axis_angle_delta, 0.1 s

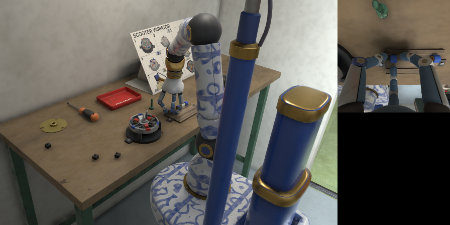R 379 -178 30, 0 0 -100, -50 -87 0, 34, tips 0 -25 146, 22 12 147, -21 12 147. Base. Camera -329 700 667, 55 -67 -50, -75 -66 6

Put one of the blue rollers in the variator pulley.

position: 0.0 0.0 0.0; gripper: 2.6; thumb: 0.0 0.5 0.0; index: -0.6 -0.2 0.0; middle: 0.6 -0.2 0.0
base: 0.0 0.0 0.0
